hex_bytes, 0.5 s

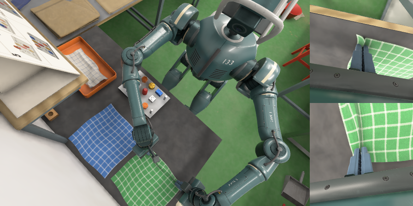R 96 784 53, 23 94 -25, -71 -1 -70, 3. L 235 783 -86, -24 94 24, -71 0 -71, 2. Base. Camera 800, 15 92 36, 99 -16 0

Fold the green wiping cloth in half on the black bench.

83B7E975E7F98027FBFC87C17E0767800800800FD9800800800
